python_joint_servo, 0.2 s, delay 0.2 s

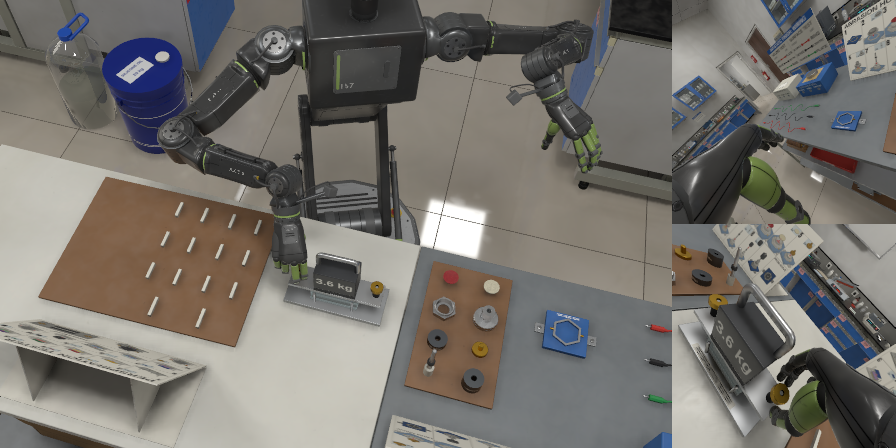R joints 66 52 -66 112 47 -77 56, 521 -216 99, 0 0 -100, 100 0 0, 35, tips 14 22 124, 24 71 125, 7 71 125, -10 40 66, -22 39 59. L joints 12 84 16 133 55 -96 63, 400 421 270, 22 13 -97, -83 -49 -26, 96, tips 15 12 123, 21 -106 124, 4 -106 125, -13 -107 122, -28 -104 102. Torso joints 423. Base. Camera 1348 -259 1510, -55 9 -83, 13 99 2
right.servo_j([1.149, 0.913, -1.159, 1.949, 0.824, -1.351, 0.979])
right.gripper.move(0.035)
right.move_thumb(0.014, 0.022, 0.124)
right.move_index(0.024, 0.071, 0.125)
right.move_middle(0.007, 0.071, 0.125)
right.move_ring(-0.010, 0.040, 0.066)
right.move_little(-0.022, 0.039, 0.059)
left.servo_j([0.213, 1.461, 0.275, 2.330, 0.960, -1.668, 1.103])
left.gripper.move(0.096)
left.move_thumb(0.015, 0.012, 0.123)
left.move_index(0.021, -0.106, 0.124)
left.move_middle(0.004, -0.106, 0.125)
left.move_ring(-0.013, -0.107, 0.122)
left.move_little(-0.028, -0.104, 0.102)
torso.move(0.423)
base.move(0.000, 0.000, 0.000)

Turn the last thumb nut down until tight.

right.servo_j([1.149, 0.913, -1.159, 1.949, 0.824, -1.353, 0.981])
right.gripper.move(0.022)
right.move_thumb(0.015, 0.027, 0.124)
right.move_index(0.024, 0.063, 0.125)
right.move_middle(0.007, 0.063, 0.125)
right.move_little(-0.021, 0.039, 0.059)
left.servo_j([0.212, 1.460, 0.276, 2.330, 0.959, -1.668, 1.102])
